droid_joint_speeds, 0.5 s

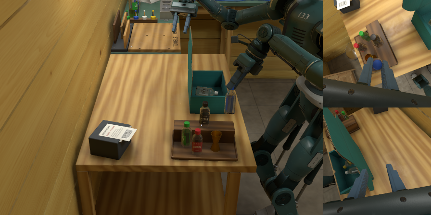R joints 51 43 -18 95 -95 96 -31, 527 -238 256, 29 60 -74, 90 -44 0, 40. L joints 83 67 -70 134 -108 88 16, 420 236 227, 49 -4 -87, -67 -66 -35, 19. Torso joints 426. Base. Camera 798 1414 874, -10 -85 -52, -99 12 -1

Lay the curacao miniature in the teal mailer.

[0.00, 0.00, 0.00, 0.00, 0.00, 0.00, 0.00, 0.64, 0.13, -0.35, -0.04, -0.06, 0.06, 0.21, -0.46, 0.87, 0.000, 0.000, 0.000, 0.000]
